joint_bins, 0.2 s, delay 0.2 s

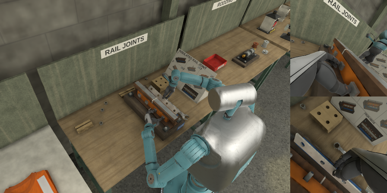R joints 76 23 -67 73 71 -93 135, 569 -101 123, 0 68 -73, 0 -73 -68, 1, tips 15 38 124, 25 54 126, 7 54 126. L joints 15 29 -27 108 63 -30 43, 481 58 114, 4 -94 -34, -100 -4 0, 72, tips 15 -4 125, 23 -90 126, 6 -90 125. Torso joints 309. Base. Camera -119 795 1329, 48 -48 -74, -64 -77 8

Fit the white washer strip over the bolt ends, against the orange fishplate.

138 107 115 112 116 111 134 1 128 128 128 128 128 128 128 128 128 128 128 128 128 128 128 128 190 128 128 128 128 127 128 128 128 128 128 128 128 128
